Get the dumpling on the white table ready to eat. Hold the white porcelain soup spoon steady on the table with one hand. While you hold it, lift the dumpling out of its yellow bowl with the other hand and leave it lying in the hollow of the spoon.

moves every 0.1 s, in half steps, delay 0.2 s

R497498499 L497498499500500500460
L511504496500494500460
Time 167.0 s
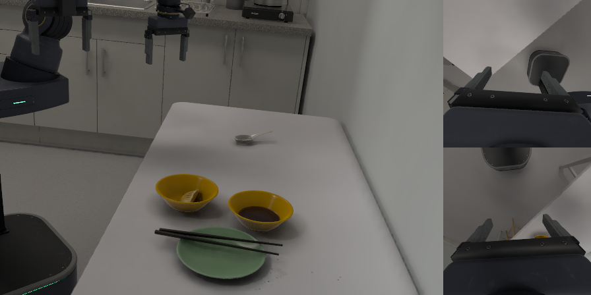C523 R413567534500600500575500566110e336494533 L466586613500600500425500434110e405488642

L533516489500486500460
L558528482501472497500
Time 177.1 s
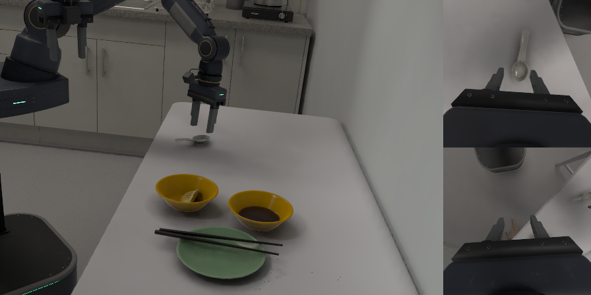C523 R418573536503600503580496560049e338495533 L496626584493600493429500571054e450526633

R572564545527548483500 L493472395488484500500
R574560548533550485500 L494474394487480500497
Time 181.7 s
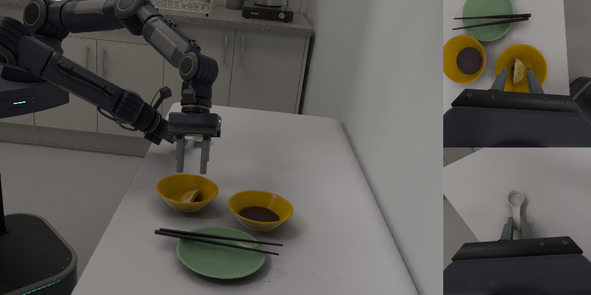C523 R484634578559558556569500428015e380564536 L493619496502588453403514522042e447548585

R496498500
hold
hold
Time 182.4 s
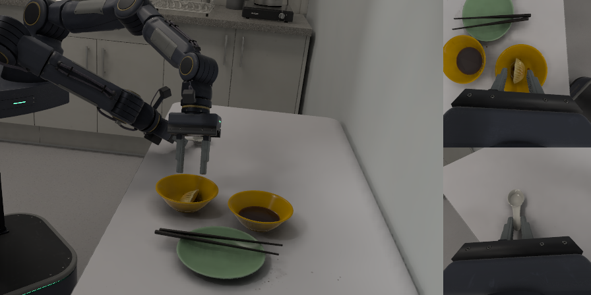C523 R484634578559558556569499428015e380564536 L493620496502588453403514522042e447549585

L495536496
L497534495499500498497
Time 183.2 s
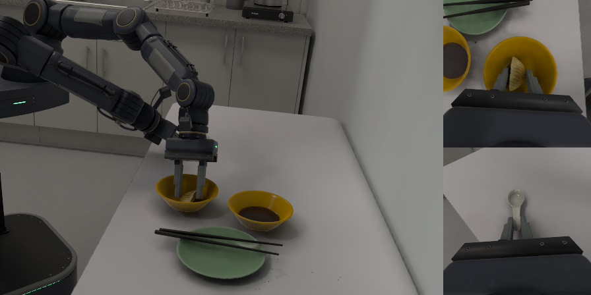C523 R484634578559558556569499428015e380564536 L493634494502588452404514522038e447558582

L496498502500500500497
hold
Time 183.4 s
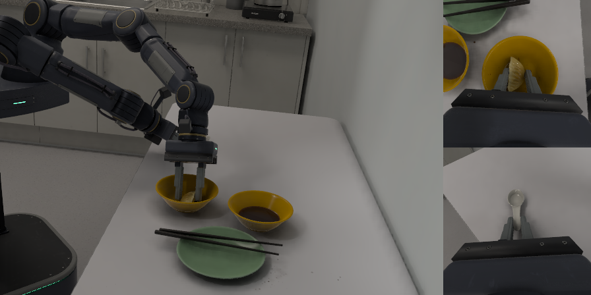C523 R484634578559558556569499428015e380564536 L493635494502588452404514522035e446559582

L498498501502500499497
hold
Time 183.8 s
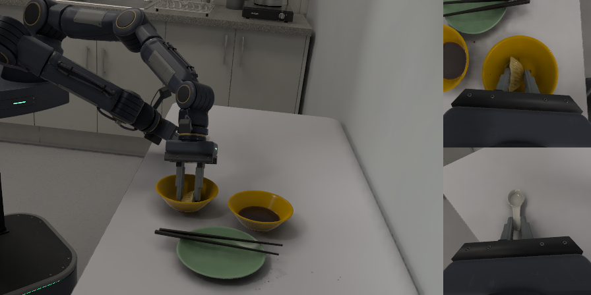C523 R484634578559558556569499428015e380564536 L493635494502588452404514522029e446559582

L496496502500500500497
hold
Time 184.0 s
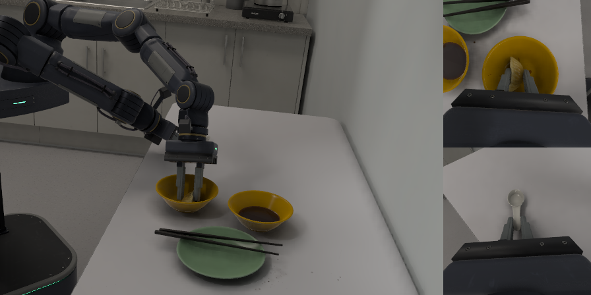C523 R484634578559558556569499428015e380564536 L493635494502588453404514522027e446559581

hold
hold
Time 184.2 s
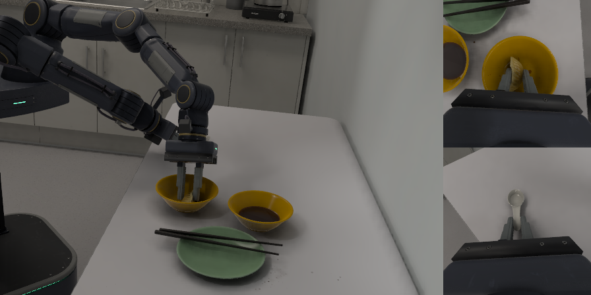C523 R484634578559558556569499428015e380564536 L493635494502588452404514522024e446559582

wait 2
L497488504
L497476506
L498462508500500500497
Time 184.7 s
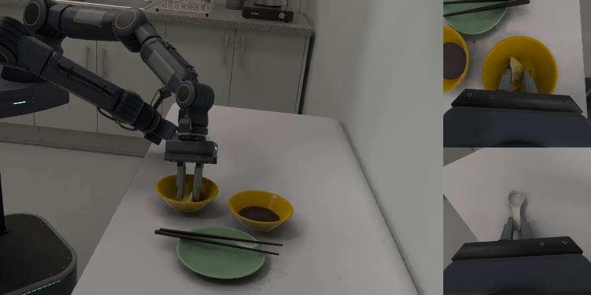C523 R484634578559558556569499428015e380564536 L493635494502588453404514522024e446559582

L497452511500500500496
L497448511500500500509e505472518
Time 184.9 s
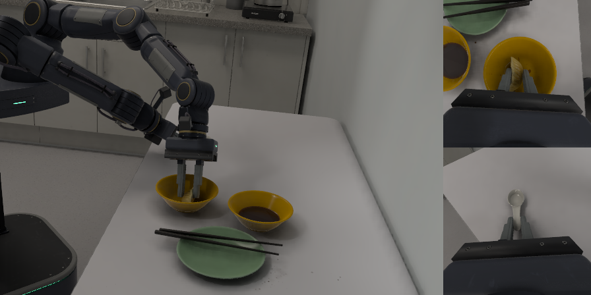C523 R484634578559558556569499428015e380564536 L493633494502588453404514522024e447557582

L497448511500500500497
L496458509
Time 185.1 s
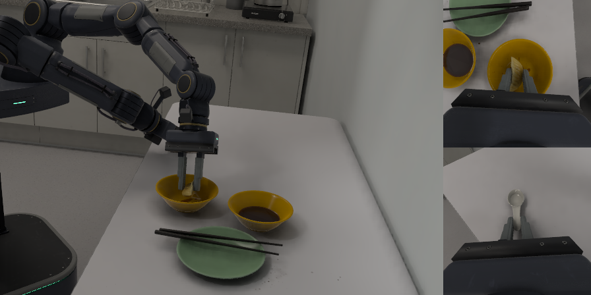C523 R484634578559558556569499428015e380564536 L493628495502588453404514522021e447553584

L497466506
L496480505500500500509
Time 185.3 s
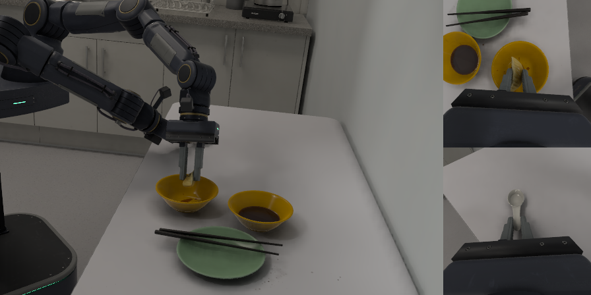C523 R484634578559558556569499428015e380564536 L493623496502588453403514522021e448550586

hold
L496498502500500500497
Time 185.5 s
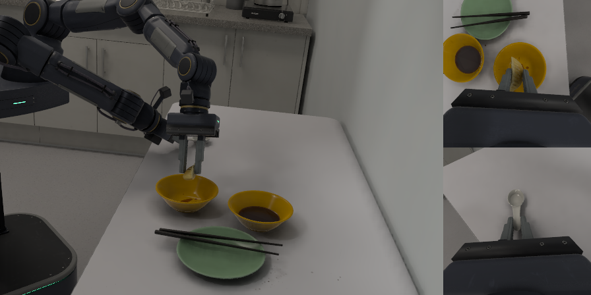C523 R484634578559558556569499428015e380564536 L493619497502588453403514522020e448547587

hold
L497498499
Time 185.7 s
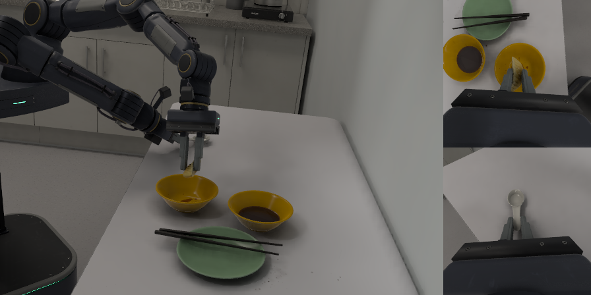C523 R484634578559558556569499428015e380564536 L493618497502588453403514522019e448546588

L497498499499500498509
L497498499499500498497
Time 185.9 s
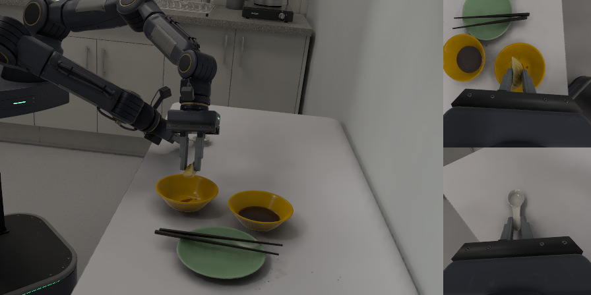C523 R484634578559558556569499428015e380564536 L493618497502588453403514522020e448546588

hold
hold
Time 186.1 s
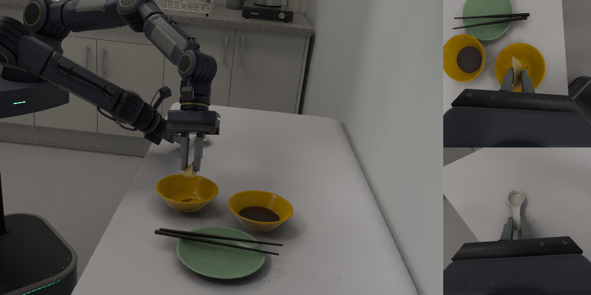C523 R484634578559558556569499428015e380564536 L493618497502588452404514522017e448546588

L496498502500500500497
hold
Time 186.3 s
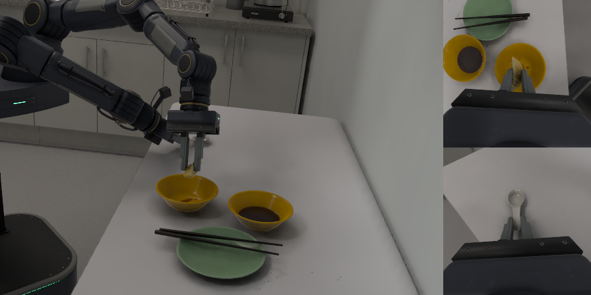C523 R484634578559558556569499428015e380564536 L493618497502588452404515522020e448546588

L496498502500500500497
L497496504
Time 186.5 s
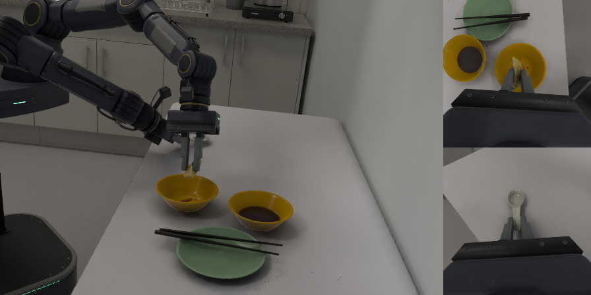C523 R484634578559558556569499428015e380564536 L493618497502588452404515522015e448546588

L496492523500502500500
L498488547500504500500
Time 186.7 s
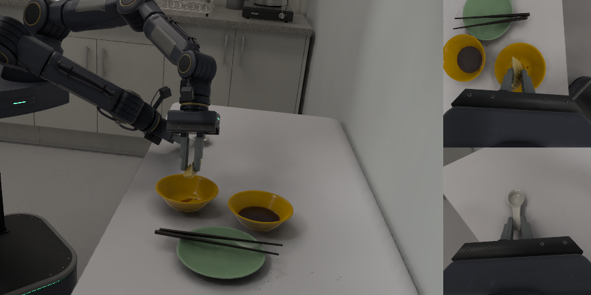C523 R484634578559558556569499428015e380564536 L493618497502588452404514522018e448546588

L501486572500506500500
L500486589500510500500
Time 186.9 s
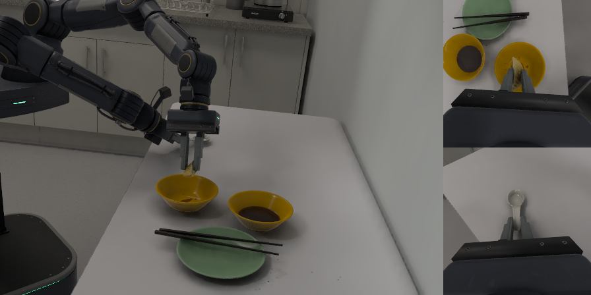C523 R484634577559558556569499428015e380564536 L492618499502588452404514523014e448545590

L500486596500512500500
L499488598500514500496
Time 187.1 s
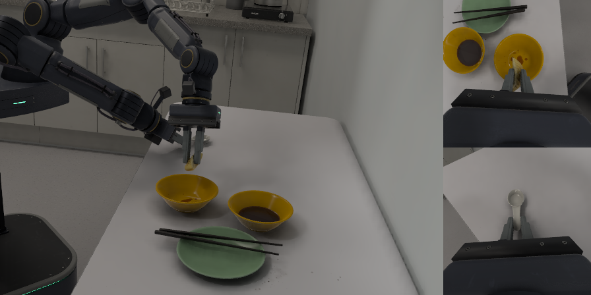C523 R484634578559558556569499428015e380564536 L493617507501588452404514525014e450541597

L502490599500516500509
L503492598501516502497
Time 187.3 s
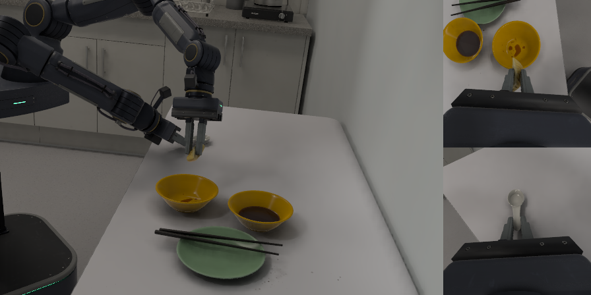C523 R484634578559558556569499428015e380564536 L493616517499588452405515529014e452537606

L502494599501514502500
L502496595500514500497
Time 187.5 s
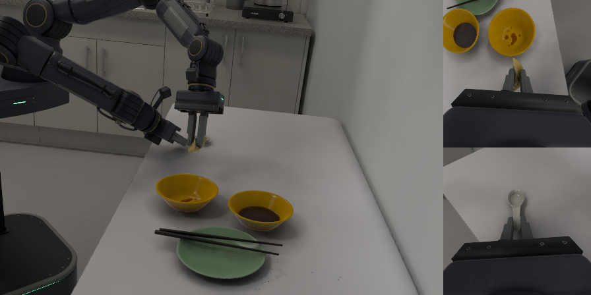C523 R484634578559558556569499428015e380564536 L494615527497588452407515534012e453534615

L503498598500516500497
L502500597501516502500
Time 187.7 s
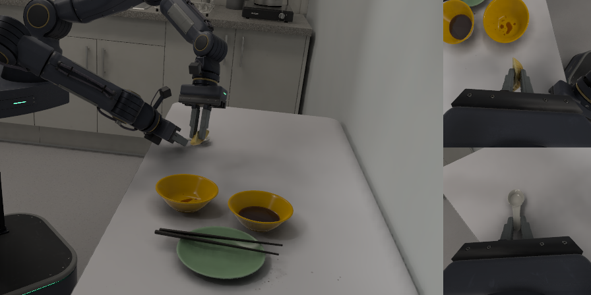C523 R484634578559558556569499428015e380564536 L494614538494588453409514539011e453532623

L502502597500516500500
L500506596500516500500
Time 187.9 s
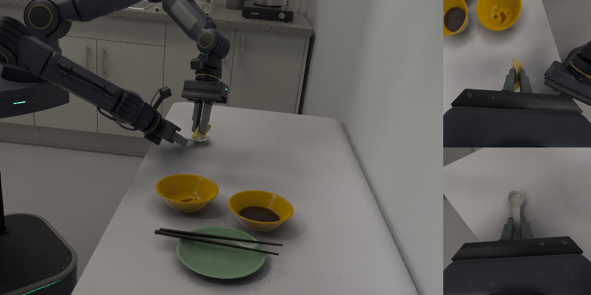C523 R484634578559558556569499428015e380564536 L495614549491588453411515544010e452531631

L500508596500518500497
L499514594501520502500
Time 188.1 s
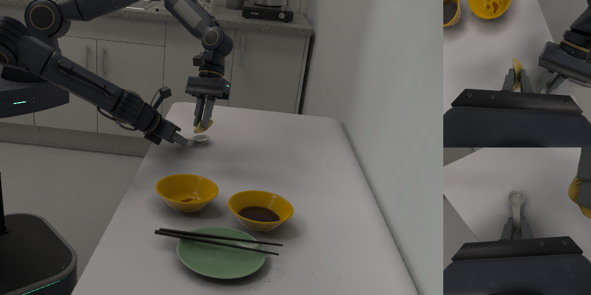C523 R484634578559558556569499428015e380564536 L496615559488588454414514549013e452531638

L496524593501520502500
L492536586500520500509e498530547
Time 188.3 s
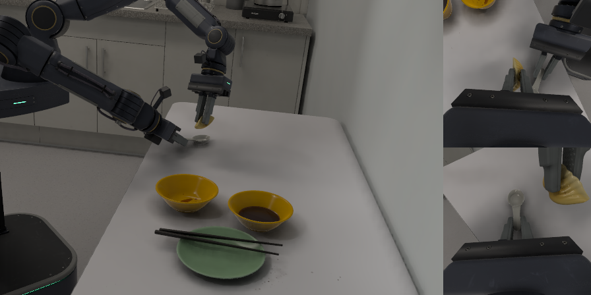C523 R484634578559558556569499428015e380564536 L496616570485588455418515555013e451531644

L488546561500516500497
L487550534500510500500
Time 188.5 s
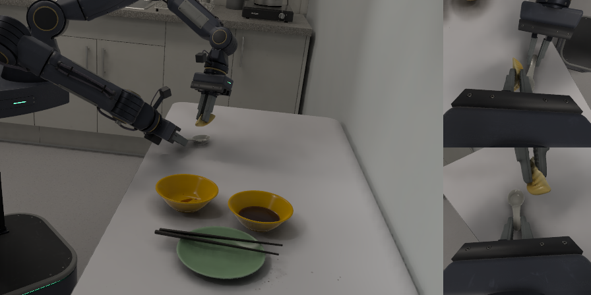C523 R484634578559558556569499428015e380564536 L496618580481588456422514561008e450533649

L489546513
L493534504502502499500
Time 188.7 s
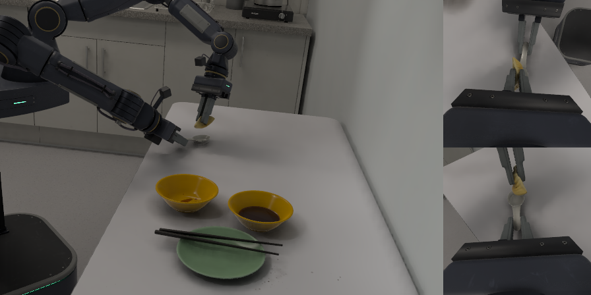C523 R484634578559558556569499428015e380564536 L495623587479588457426514566008e450536653

L496522500
L496512500
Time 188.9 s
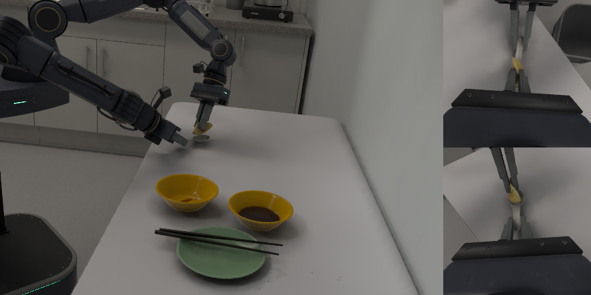C523 R484634578559558556569499428015e380564535 L494629589478588457427514567006e451539654

L497504499
L497500499500500500509
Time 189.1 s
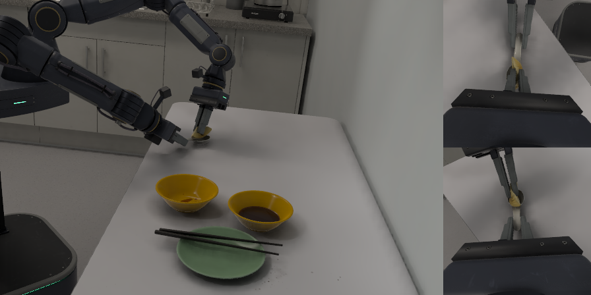C523 R484634578559558556569499428015e380564536 L494632589478588458428514568006e451541653

hold
hold
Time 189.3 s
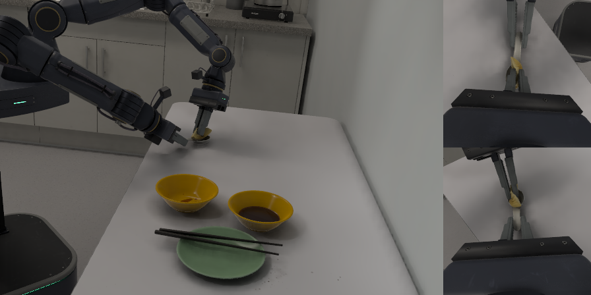C523 R484634578559558556569499428015e380564536 L494632589478588458428514568006e452541653

hold
L498498501500500500509
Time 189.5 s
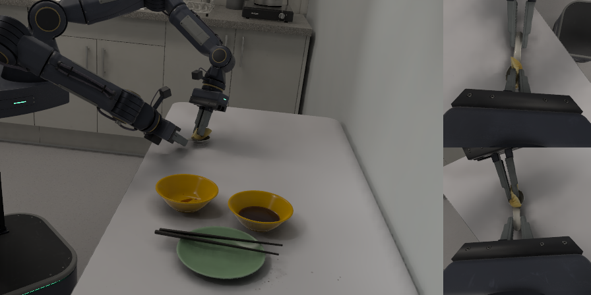C523 R484634578559558556569499428015e380564536 L494632589478588458428514568006e452541653

hold
L496498500500500500509
